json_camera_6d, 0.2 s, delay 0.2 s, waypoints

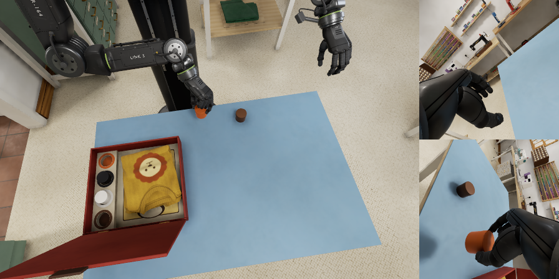R -30 -106 726, -14 71 69, 90 37 -20, 23, tips 13 15 104, 13 63 105, 5 38 52, -8 35 47, -18 35 43. L 361 -224 658, 12 61 78, -29 -73 62, 40, tips 12 -13 104, 18 -66 105, 3 -66 105, -10 -66 102, -23 -68 92. Base. Camera 1529, -4 -40 -91
{"right": {"position": [-0.030, -0.106, 0.726], "rotation": [0.401, -0.593, 0.698, 0.905, 0.375, -0.201], "gripper": 0.023, "thumb": [0.013, 0.015, 0.104], "index": [0.013, 0.063, 0.105], "middle": [0.005, 0.038, 0.052], "ring": [-0.008, 0.035, 0.047], "little": [-0.018, 0.035, 0.043]}, "left": {"position": [0.361, -0.224, 0.658], "rotation": [-0.949, 0.303, -0.085, -0.289, -0.733, 0.615], "gripper": 0.040, "thumb": [0.012, -0.013, 0.104], "index": [0.018, -0.066, 0.105], "middle": [0.003, -0.066, 0.105], "ring": [-0.010, -0.066, 0.102], "little": [-0.023, -0.068, 0.092]}, "base": [0.000, 0.000, 0.000]}

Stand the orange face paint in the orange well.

{"right": {"position": [-0.056, -0.083, 0.719], "rotation": [0.458, -0.562, 0.689, 0.873, 0.431, -0.229], "gripper": 0.008, "thumb": [0.014, 0.030, 0.101], "index": [0.014, 0.049, 0.103], "middle": [0.005, 0.038, 0.052], "ring": [-0.008, 0.035, 0.047], "little": [-0.018, 0.034, 0.044]}, "left": {"position": [0.361, -0.224, 0.658], "rotation": [-0.949, 0.303, -0.084, -0.289, -0.733, 0.616], "gripper": 0.040, "thumb": [0.012, -0.011, 0.105], "index": [0.018, -0.066, 0.105], "middle": [0.003, -0.067, 0.105], "ring": [-0.011, -0.066, 0.103], "little": [-0.023, -0.068, 0.092]}, "base": [0.000, 0.000, 0.000]}
